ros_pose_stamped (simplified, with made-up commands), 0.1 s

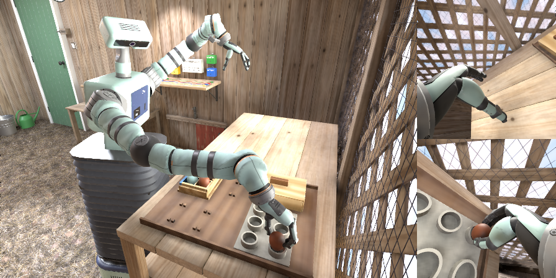R 684 -508 60, -2 0 -100, 85 -52 -2, 34, tips 13 15 104, 17 60 105, 3 61 106. L 544 110 387, 0 0 -100, -100 0 0, 81, tips 13 10 103, 18 -89 104, 3 -90 105. Base. Camera 580 -972 550, -14 90 -42, 99 14 -2
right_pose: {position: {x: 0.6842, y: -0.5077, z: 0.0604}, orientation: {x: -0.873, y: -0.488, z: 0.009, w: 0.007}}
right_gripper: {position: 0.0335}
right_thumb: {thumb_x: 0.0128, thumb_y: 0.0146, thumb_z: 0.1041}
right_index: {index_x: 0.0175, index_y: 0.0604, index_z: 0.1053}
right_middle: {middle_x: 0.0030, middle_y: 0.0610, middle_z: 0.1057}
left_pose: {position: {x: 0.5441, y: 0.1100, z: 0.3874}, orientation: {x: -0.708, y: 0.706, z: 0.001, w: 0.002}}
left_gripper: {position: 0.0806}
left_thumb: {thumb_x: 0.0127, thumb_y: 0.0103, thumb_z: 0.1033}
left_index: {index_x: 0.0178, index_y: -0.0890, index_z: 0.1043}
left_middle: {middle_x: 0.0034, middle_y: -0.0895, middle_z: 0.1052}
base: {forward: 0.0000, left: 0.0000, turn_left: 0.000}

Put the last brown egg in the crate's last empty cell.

right_pose: {position: {x: 0.6809, y: -0.5029, z: 0.0849}, orientation: {x: -0.870, y: -0.492, z: 0.008, w: 0.007}}
right_gripper: {position: 0.0184}
right_thumb: {thumb_x: 0.0129, thumb_y: 0.0196, thumb_z: 0.1034}
right_index: {index_x: 0.0172, index_y: 0.0581, index_z: 0.1048}
right_middle: {middle_x: 0.0032, middle_y: 0.0586, middle_z: 0.1051}
base: {forward: -0.0001, left: 0.0000, turn_left: 0.000}
